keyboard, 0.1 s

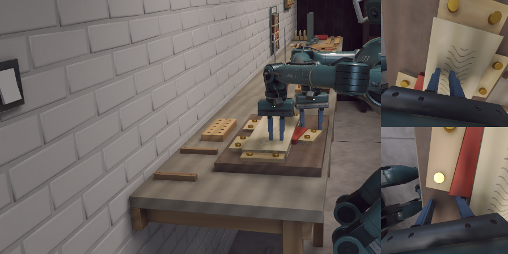R 403 479 1632, 1 100 0, -100 1 6, 50. L 252 458 1480, 0 100 0, -95 0 30, 22. Base. Camera 523, -2 27 96, 100 6 0

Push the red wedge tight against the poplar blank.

R> a1 r1 x1
